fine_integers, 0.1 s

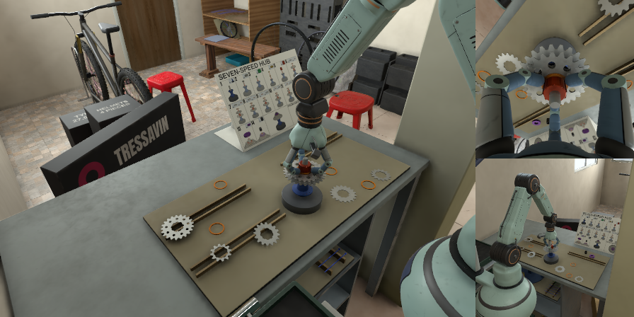R 432 3 946, 0 0 -100, 93 38 0, 36, tips 0 -26 133, 23 13 133, -22 13 132. Base. Camera -4 570 1490, 65 -50 -58, -63 -77 -4
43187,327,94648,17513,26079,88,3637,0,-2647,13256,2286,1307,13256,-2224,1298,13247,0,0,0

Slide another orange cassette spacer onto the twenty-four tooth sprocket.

43184,326,94656,17513,26079,87,2159,0,-2497,13156,1886,1157,13105,-1874,1148,13097,2,2,0
